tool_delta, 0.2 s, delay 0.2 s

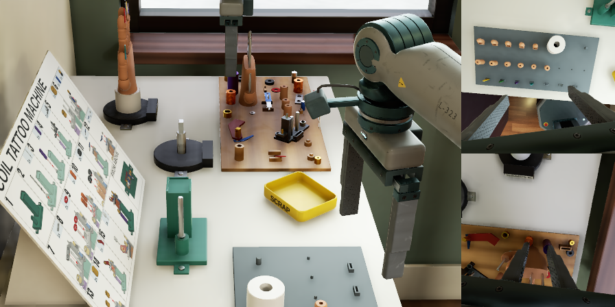R 10 683 1552, 0 100 0, 2 0 100, 38. L 188 589 805, 0 100 0, -26 0 97, 128. Base. Camera 767, 1 50 86, 100 -1 0

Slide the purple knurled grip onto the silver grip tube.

R496527502499500509500 L500500500500500500500 B500500500
